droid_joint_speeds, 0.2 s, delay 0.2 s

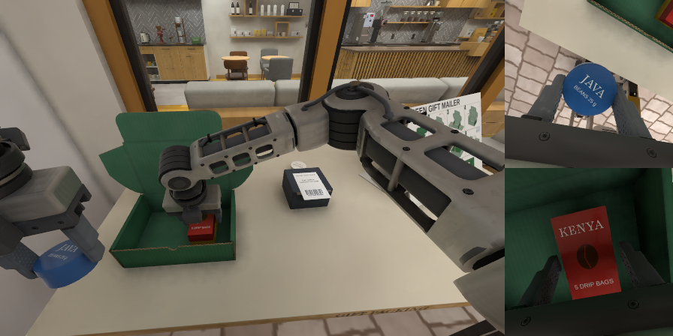R joints 96 11 -107 94 79 -76 99, 456 -2 57, 25 -6 -97, -23 -97 0, 72. L joints 111 51 -90 128 111 -95 78, 317 163 212, 0 0 -100, 0 -100 0, 56. Torso joints 342. Base. Head -18 37. Camera 123 -27 450, 76 -25 -60, -31 -95 0

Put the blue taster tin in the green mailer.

[0.24, 0.49, 0.11, 0.62, 0.15, -0.12, 0.09, 0.32, -0.12, -0.11, -0.08, -0.11, -0.26, 0.12, -0.10, 0.54, 0.020, 0.000, 0.000, 0.00, 0.00, 0.00]
